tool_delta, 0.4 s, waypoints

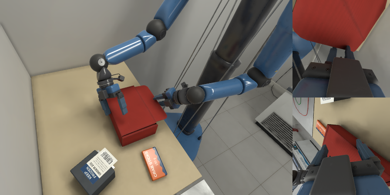R -68 584 424, 36 77 -52, -77 56 30, 94. L 137 618 541, -58 71 41, -58 -70 41, 29. Base. Camera 1559, 9 74 67, 99 -12 0

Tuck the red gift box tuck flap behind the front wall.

R496502506501499502499 L537542489500500500499 B500500500
